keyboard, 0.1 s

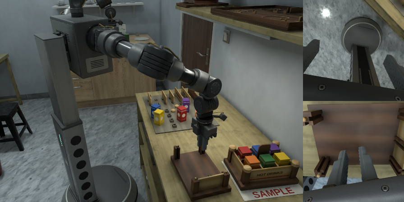R 205 622 779, 0 100 0, 45 0 -89, 20. L -270 350 1547, 0 100 0, 61 0 -79, 110. Base. Camera 770, -1 46 89, 100 2 0

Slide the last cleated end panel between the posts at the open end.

R> a8 f1 w22 q2
